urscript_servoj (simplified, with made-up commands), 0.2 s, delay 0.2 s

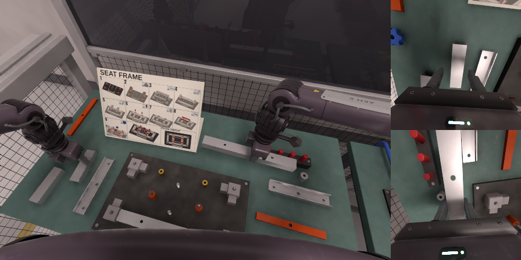R joints 78 45 -100 100 -73 -11 69, 448 -193 96, 0 0 -100, -97 26 0, 36. L joints 87 71 -123 86 -54 1 -84, 418 469 43, 0 0 -100, -15 -99 0, 60. Torso joints 882. Base. Head 3 56. Camera 128 4 711, 56 2 -83, 4 -100 0
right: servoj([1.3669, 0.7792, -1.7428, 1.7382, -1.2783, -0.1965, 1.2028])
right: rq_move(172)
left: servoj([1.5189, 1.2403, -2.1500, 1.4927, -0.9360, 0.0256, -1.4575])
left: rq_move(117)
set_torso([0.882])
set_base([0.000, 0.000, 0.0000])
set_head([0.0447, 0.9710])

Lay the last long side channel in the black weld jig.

right: servoj([1.3922, 0.6422, -1.8155, 1.8688, -1.2720, -0.2406, 1.4547])
right: rq_move(255)
left: servoj([1.5141, 1.2368, -2.1512, 1.4886, -0.9303, 0.0265, -1.4571])
set_torso([0.884])
set_base([0.000, 0.000, -0.0004])
